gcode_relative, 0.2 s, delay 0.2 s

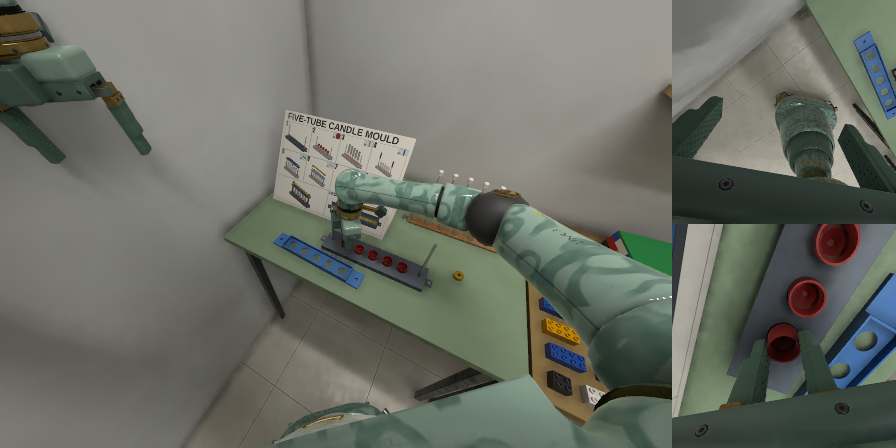R 544 -133 839, 0 3 -100, -100 3 0, 28. L 522 272 1202, 0 1 -100, 0 -100 -1, 110. Base. Camera 141 -16 1378, 66 -14 -74, -21 -98 0

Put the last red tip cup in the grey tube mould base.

T1 G91 G1 X0.0 Y0.0 Z0.0 A0.2 B0.0 C0.0 S24.7
